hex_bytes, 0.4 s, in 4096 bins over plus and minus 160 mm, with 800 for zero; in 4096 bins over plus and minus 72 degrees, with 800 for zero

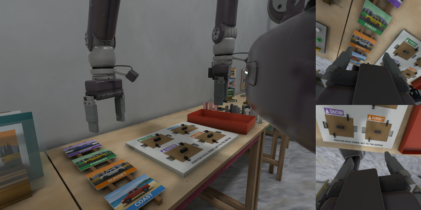R 228 108 600, 0 100 0, 48 0 87, 94. L -148 142 463, 0 100 1, 48 -1 87, 94. Base. Camera 300, -1 20 98, 100 3 0

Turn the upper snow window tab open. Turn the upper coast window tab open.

81A8328198057FC8000008198318108077FD8000009E238F6F8
